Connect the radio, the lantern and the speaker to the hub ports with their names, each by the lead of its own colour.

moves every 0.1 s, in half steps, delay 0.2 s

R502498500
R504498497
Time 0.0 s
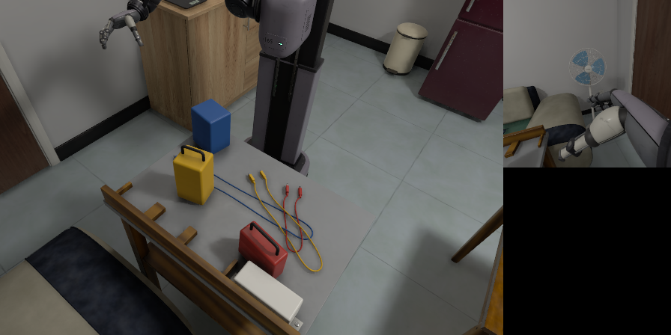C547 R415622482520552417405489471080t513490603i518589604m503590605r489590602e483555526

R508496488501494504500
R519492470503486508500e505498503
R533488447506474511500e505494507
R546482425509464517500e508492511
R559480408512458522500e506492509
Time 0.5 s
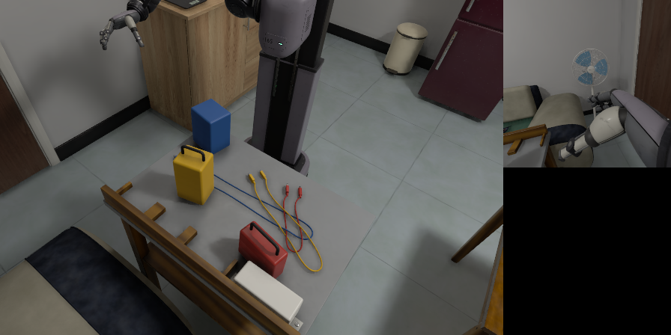C547 R417622480522553418407487466080t513490603i518589604m503590605r489590602e483555526

R565486397512456524500e504494510
R568496391514460524500e495496509
R566512387518468519500e485502507
R558528390521480515500e472506505
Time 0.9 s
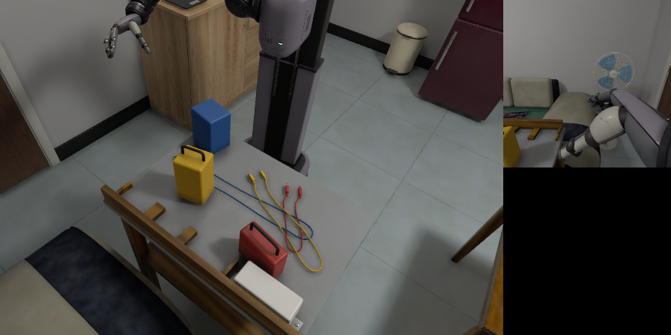C547 R426620465533562429419480444080t513490603i518589604m503590605r489590602e485553527

R553540395522494508500e462510503
R548542402523504504500e454514504
R549538410522510500500e450518503
R550524416522514498500e448520503
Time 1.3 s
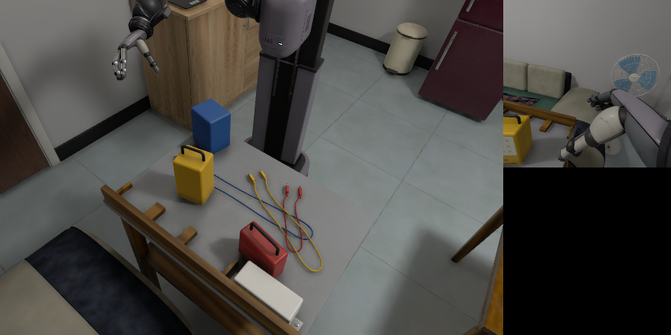C547 R436625447536572441428481434080t513490603i518589604m503590605r489590602e481554528

R554508426522516498500e448522505
R553486434522516500500e450522507
R550466447521516504500e454522506
R543444458522514508500e461520507
